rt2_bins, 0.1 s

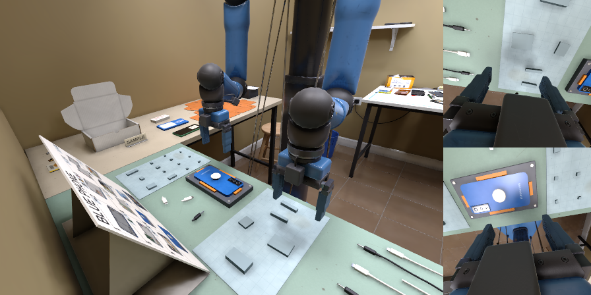R 391 -51 927, 0 0 -100, 0 -100 0, 94. L 451 282 903, 1 0 -100, 0 -100 0, 94. Base. Camera 834 442 1252, -61 -64 -46, -70 71 -6

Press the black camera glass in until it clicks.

1 128 128 128 128 128 128 0 128 128 128 128 128 128 0 128 128 128
